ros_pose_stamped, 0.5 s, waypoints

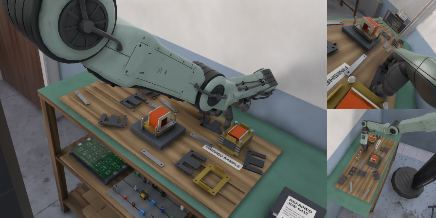R 697 -12 30, -1 0 -100, -3 100 0, 46, tips 20 12 149, 20 101 150, 8 53 79, -13 49 71. Base. Camera -173 -339 744, 68 44 -59, 59 -80 9
pose: {position: {x: 0.6971, y: -0.0118, z: 0.0298}, orientation: {x: 0.017, y: -1.000, z: 0.000, w: 0.007}}
gripper: {position: 0.0457}
thumb: {thumb_x: 0.0200, thumb_y: 0.0119, thumb_z: 0.1488}
index: {index_x: 0.0200, index_y: 0.1010, index_z: 0.1499}
middle: {middle_x: 0.0079, middle_y: 0.0525, middle_z: 0.0789}
ring: {ring_x: -0.0134, ring_y: 0.0492, ring_z: 0.0709}
base: {forward: 0.0000, left: 0.0000, turn_left: 0.000}

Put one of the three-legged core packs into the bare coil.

pose: {position: {x: 0.6949, y: -0.0118, z: 0.0498}, orientation: {x: 0.017, y: -1.000, z: 0.002, w: 0.010}}
gripper: {position: 0.0309}
thumb: {thumb_x: 0.0214, thumb_y: 0.0420, thumb_z: 0.1445}
index: {index_x: 0.0231, index_y: 0.0699, index_z: 0.1454}
middle: {middle_x: 0.0079, middle_y: 0.0535, middle_z: 0.0762}
ring: {ring_x: -0.0134, ring_y: 0.0522, ring_z: 0.0676}
